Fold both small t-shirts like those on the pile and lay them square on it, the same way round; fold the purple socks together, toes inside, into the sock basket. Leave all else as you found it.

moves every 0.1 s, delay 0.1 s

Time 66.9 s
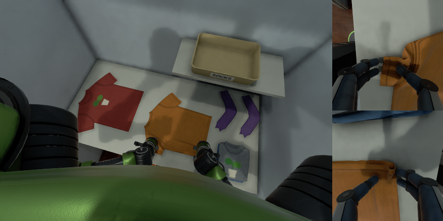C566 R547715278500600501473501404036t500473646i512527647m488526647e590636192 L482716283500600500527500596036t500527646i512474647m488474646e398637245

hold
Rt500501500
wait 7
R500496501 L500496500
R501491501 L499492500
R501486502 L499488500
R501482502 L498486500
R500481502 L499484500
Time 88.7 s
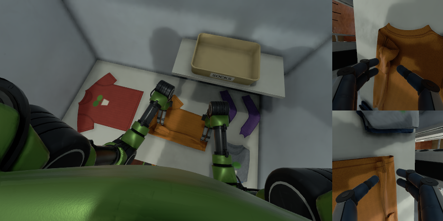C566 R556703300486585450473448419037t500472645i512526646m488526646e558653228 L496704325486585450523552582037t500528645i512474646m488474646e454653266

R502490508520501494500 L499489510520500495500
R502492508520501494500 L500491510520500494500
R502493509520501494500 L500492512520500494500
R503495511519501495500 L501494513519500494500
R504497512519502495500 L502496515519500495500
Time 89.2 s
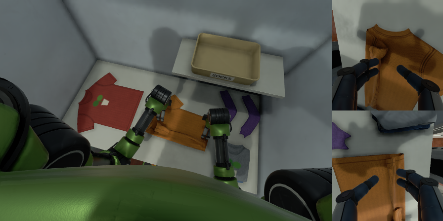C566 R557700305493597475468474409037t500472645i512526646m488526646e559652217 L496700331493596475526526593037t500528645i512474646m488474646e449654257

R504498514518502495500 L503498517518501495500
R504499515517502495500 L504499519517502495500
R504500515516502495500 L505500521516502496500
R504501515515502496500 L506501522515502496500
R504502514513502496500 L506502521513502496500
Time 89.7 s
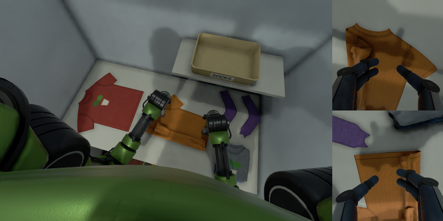C566 R559700311498600496465496407037t500472645i512526646m488526646e560650211 L498700339498600496528505596037t500528645i512474646m488474646e446654253

R503502512511501497500 L506502518512502497500
R502501508508501498500 L504501512508501498500
hold
R500500501502500499500
hold
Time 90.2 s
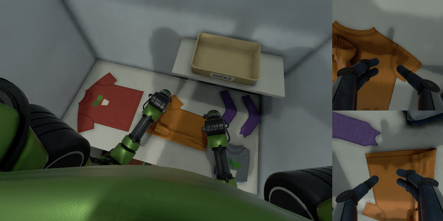C566 R560701315502600509463509407037t500472645i512526646m488526646e561649208 L500701345502600508530492595037t500528645i512474646m488474646e446653252

hold
hold
R503501502t500502500m500499500 L502501503t500499500i500501500m500501500
R506502505t500508498i500495499m500494499 L505502507t500494499i500505499m500505499
R508504508499500501500t500502500i500499500m500498500 L508503512t500498500i500501500m500502500
R510505509t500508498i500493499m500493499 L510504515499499500500t500493498i500505499m500506499
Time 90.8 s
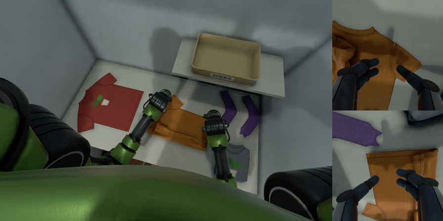C566 R561701317502600509464509407031t500476645i512525646m488523646e560650210 L501701346502600508530492595032t500525645i512476646m488476646e447654254

R511506511498500501500t500498501i500499501m500501501 L511505516t500501501i500499501m500499501
R511507511498500500500 L512506518
R511509511498500500500 L512507518499500500500
R510510510498500500500m500501500 L513508519499500500500
R509511509498500501500 L513509520499499500500
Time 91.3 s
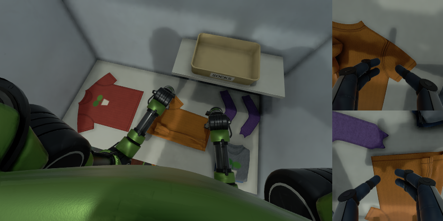C566 R565704321501600506464506407030t500476645i512523647m488523647e558651215 L505704353501600507529493595032t500525646i512476647m488476647e452654262

R508511508498500501500 L513510520499499500500
R507512507498500501500 L514510521498499500500
R506513505498500500500 L514511521498499501500
R504512504498500500500 L514511521497499501500
R503512502498500500500 L513512519497499501500
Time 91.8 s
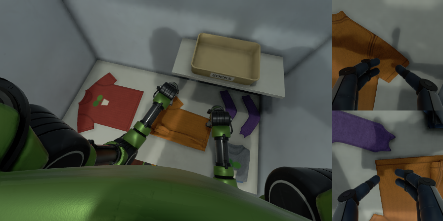C566 R568710324500600502464502407031t500475645i512523647m488523647e557652220 L511708362501600504528496596032t500525646i512476647m488476647e459652272

R501512501 L510512515497499500500
R500512500499500500500 L506513510498499500500
R500511499 L503513505
R500509499 L501513501
R500506499 L500509500500500500500
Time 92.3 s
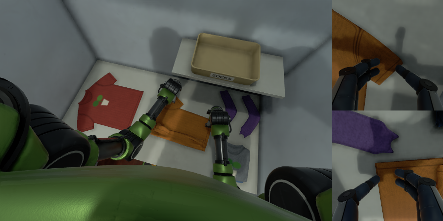C566 R569715324500600500464500407031t500475645i512523647m488523647e557652221 L514714367500600500527500596032t500525646i512476647m488476647e462651277

hold
hold
hold
hold
R499502499 L500502499
R499505499 L500505499
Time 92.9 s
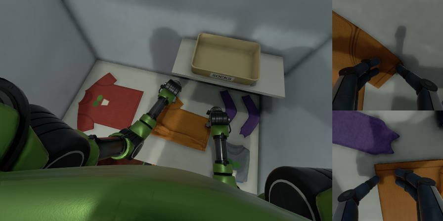C566 R569716324500600501464500407031t500475645i512523647m488523647e557652222 L514716367500600500527500596032t500525646i512476647m488476647e463651278

R499506499 L500507499
R499505500 L500506499
hold
hold
R500500499
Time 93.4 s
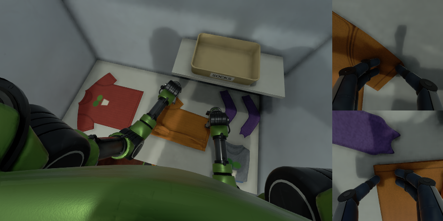C566 R569718325500600501464500407031t500475645i512523647m488523647e557653222 L515718367500600500527500596032t500525646i512476647m488476647e463651278

Lt500501500
hold
Lm500499500
hold
Rm500501500
Ri500501500 Lm500499500
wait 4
R499500499499500500500t500503500i500497500m500497500 L499501499498500501500t500497500i500504500m500503500
R499501498t500505500i500495500m500495500 L499501498497500501500t500495500i500505500m500505500
R499501497499500501500 L499501497t500495500i500505500
R499500497t500505500i500495500m500495500 L498501496t500495500i500505500m500505500
R498500496t500505500i500495500m500495500 L498501495t500495500i500506500m500505500
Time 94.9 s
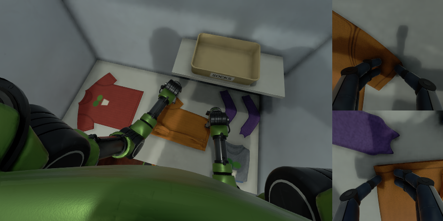C566 R569718324499600499464499407023t500480645i512520646m488520647e557653222 L515718367499600498527502596025t500521645i512480647m488479647e463650279

R498500495t500505500i500495500m500495500 L498501494t500495500m500505500
R498500495t500505500i500495500m500495500 L498501494t500495500i500506500m500505500
R498500495t500505500i500495500m500495500 L498501494t500495500i500506500m500505500
R498500496t500505500i500495500m500495500 L498501494t500495500i500506500m500505500
R498500496t500505500i500495500m500495500 Lt500495500i500506500m500505500
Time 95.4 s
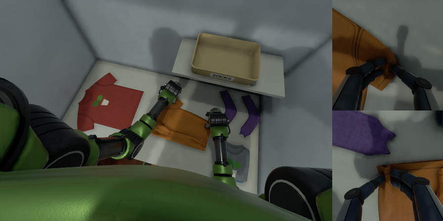C566 R568718322499600499464499407009t500487645i512513646m488513647e557652221 L514718365499600498527502596010t500514645i512487647m488486647e462651278

Rt500505500i500495500m500495500 L499501496t500495500i500506499m500505500
R499500497t500506500i500495500m500495500 L499501497t500495500i500506499m500505500
Rt500506500i500495500m500495500 Lt500495500i500506500m500505500
Rt500506500i500495500m500494500 Lt500495500i500505500m500505500
Rt500502499i500494500m500494500 Lt500495500i500506500m500505500
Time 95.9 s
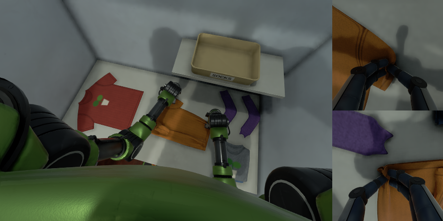C566 R568718322499600499464499407000t500491647i512508647m488508647e557652220 L514718364499600498527502596000t500508646i512493647m488493647e462651277

Ri500493499m500492499 Lt500499499i500506499m500506499
Rt500510496i500494497m500493497 Lt500497499i500503499m500503499
Rt500522490i500487493m500486493 Lt500486493i500512494m500511495
Rt500532482i500480488m500479488 Lt500476487i500519490m500518491
Rt500533479i500476487m500476486 Lt500469480i500525485m500524486
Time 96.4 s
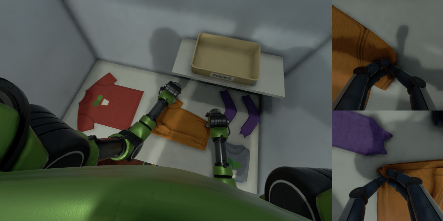C566 R568718322499600499464499407000t500492647i512506647m488506648e557652220 L514718364499600498527502596000t500507646i512495648m488495647e462651277

Ri500477487 Li500525486
hold
Lt500471481
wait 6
R500497499501500499500 L499497497502500499500
R500494499503500499500 L499492496503500499500
R500490499505500498500 L498487495505500498500
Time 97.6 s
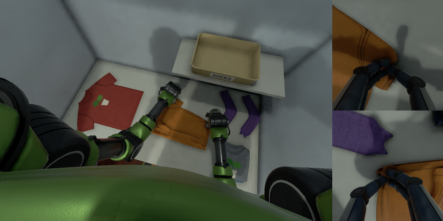C566 R568717321499600500464500407000t500493646i512505647m488506647e557652219 L514717363500600499527501596000t500506645i512496647m488496647e461651275

R500488499507500498500 L498484494507500498500
R499489498508500498500 L497482492508500498500
R499490498509500497500 L497481491509500498500
R499491497509500497500 L496480489510500498500
R499491497510500497500 L495480487510500497500m500522487
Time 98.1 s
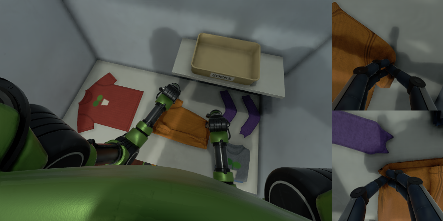C566 R568713321503599511464511407000t500493646i512505647m488506647e557651213 L513710361502599510527490596000t500506645i512496647m488496647e457653268

R498492496510500497500 L495480485510500497500
R498493495511500497500 L494480484511500497500
R498493495511500497500 L494482483511500497500
R498494494511500497500 L494484482511500497500
R498494495511500497500 L494485481511500497500
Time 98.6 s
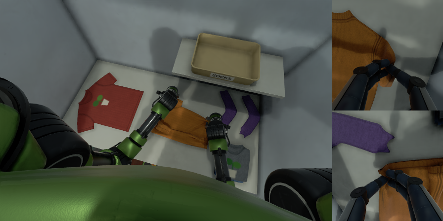C566 R567710320507597525464526410000t500493646i512505646m488506647e559648205 L511703355506597525526475593000t500506645i512496647m488496646e449654257

R498495495511500497500 L494486481511500497500
R498495495510500497500 L494488481510500497500
R498496494510500498500 L494489482510500497500
R498497494509500498500 L494491482509500498500
R498498494508500498500 L494492483508500498500
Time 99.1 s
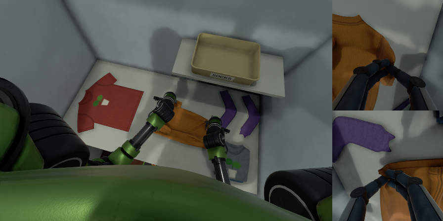C566 R567708319510592538466540415000t500493646i512505646m488506647e561645198 L509698349510592538525461589000t500506645i512496647m488496646e440653248

R498498495507500498500 L495494484507500498500
R498498496506500498500 L496495487506500498500
R498499498505500499500 L497497491
hold
R500500499
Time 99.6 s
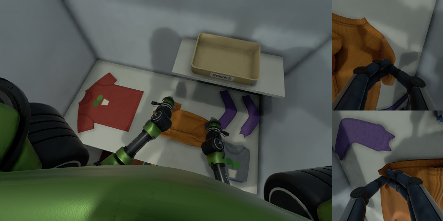C566 R566708318512588546466547418000t500493646i512505646m488505647e563644196 L507696344512589545524454585000t500506645i512496647m488496646e435651244

hold
hold
hold
R500500499501500499500 L498500496502500499500
R500500498503500499500 L496500492504500499500
R501500497505500498500 L494501488506500499500
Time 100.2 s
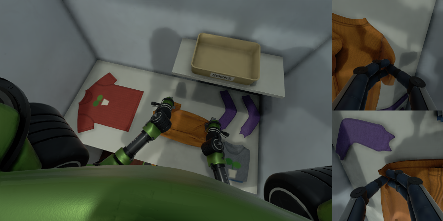C566 R566708318513587547467548419000t500493646i512505646m488505647e563644195 L507696343512588546523452585000t500506645i512496647m488496646e433651243

R501500496507500498500 L493502485506500498500
R501501496508500498500 L492503483507500498500
R500501497508500498500 L492505482508500498500
R500502497509500498500 L492506481509500498500
R500502496509500497500 L492508480509500497500
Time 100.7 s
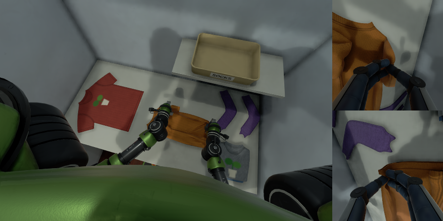C566 R567708317515582555468557424000t500493646i512504646m488505647e565642193 L504697337514582555522443579000t500506645i512496647m488496646e426649239

R500503496510500497500 L492510479509500497500
R500503496510500497500 L493512478509500497500
R500505497510500497500 L493514477509500498500
R500505497510500497500 L494516478509500498500
R500506498510500498500 L494517480509500498500
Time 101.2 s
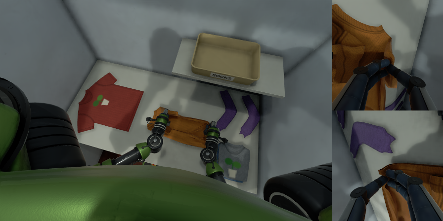C566 R567710315518573566471568433000t500493646i512504646m488505647e569641192 L501702329517574565520433572000t500506645i512496647m488496646e416646240

R499506499509500498500 L496517482508501497500
R499507500509500498500 L497517485507501498500
R499507500508500498500 L498517487507500498500
R499506500507500498500 L499516490506500498500
R499505499506500498500 L500514492505500499500
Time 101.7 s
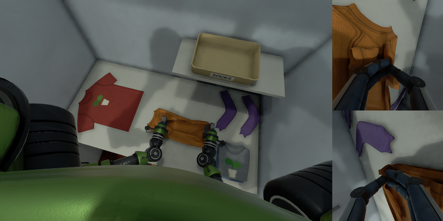C566 R567712315520565574472576441000t500493646i512504646m488505647e571642194 L500708323519567572518426565000t500506645i512496647m488496646e413645245

L500509495503500499500
R500502500 L500505497
R500501500
hold
hold
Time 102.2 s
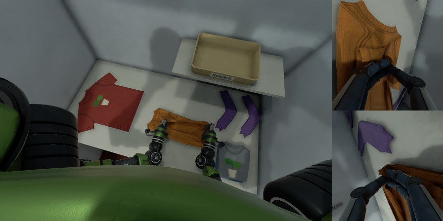C566 R567713315521561576474579444000t500493646i512504646m488505647e572643196 L500711321520564574517423562000t500506645i512495647m488496646e414646248

hold
R499499498 L501500499
R499499496
R498498493501500500500
R498499491 L501500499
R497499490502500500500 L501500499
R496500490 L501501499
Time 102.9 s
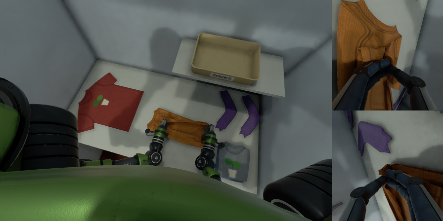C566 R566713313521561577474579445000t500493646i512504646m488505647e575642195 L500711321520564574517424562000t500506645i512495647m488496646e414646248

R496501490 L501501499
R496501491501500499500 L501501499
R497502492501500499500
R497502493 L501500499
R498501495501500500500
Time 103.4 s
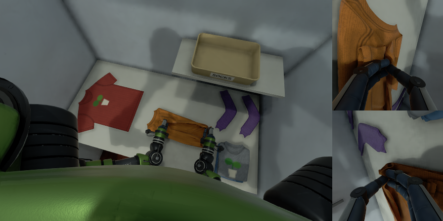C566 R564713310521559578474580446000t500493646i512504646m488505647e581641197 L501712321520564574517424562000t500506645i512495647m488496646e414646249

hold
hold
R500500500
hold
hold
